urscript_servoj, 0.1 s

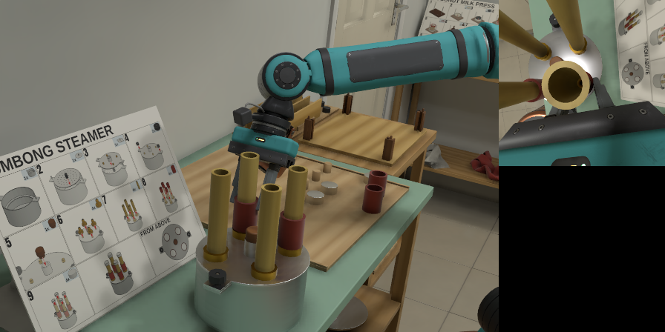R joints -40 -1 100 25 65 119, 503 485 988, -3 47 -88, 100 7 0, 40. Camera -23 1442 1514, 45 -81 -39, -86 -51 7
servoj([-0.7033, -0.0118, 1.7502, 0.4296, 1.1348, 2.0712])
rq_move(162)

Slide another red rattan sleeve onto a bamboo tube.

servoj([-0.7027, -0.0114, 1.7568, 0.4304, 1.1285, 2.0679])
rq_move(184)
